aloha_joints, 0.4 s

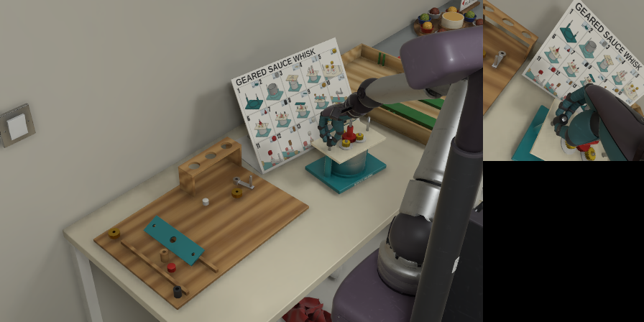R joints 74 46 45 95 -23 19 -20, 527 -314 152, 1 0 -100, 99 -12 1, 10, tips 15 35 124, 24 60 125, 6 61 125, -11 43 56, -22 42 51. Torso joints 718. Base. Camera -365 906 1248, 57 -55 -62, -70 -71 -1
[1.288, 0.803, 0.790, 1.659, -0.407, 0.327, -0.352, 0.11, 0.015, 0.035, 0.124, 0.024, 0.060, 0.125, 0.006, 0.061, 0.125, -0.011, 0.043, 0.056, -0.022, 0.042, 0.051, 0.718, 0.000, 0.000, 0.000]

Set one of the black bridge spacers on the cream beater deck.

[1.267, 0.830, 0.761, 1.665, -0.418, 0.288, -0.350, 0.00, 0.015, 0.051, 0.119, 0.022, 0.053, 0.122, 0.006, 0.053, 0.121, -0.011, 0.043, 0.056, -0.022, 0.042, 0.051, 0.718, 0.000, 0.000, 0.000]
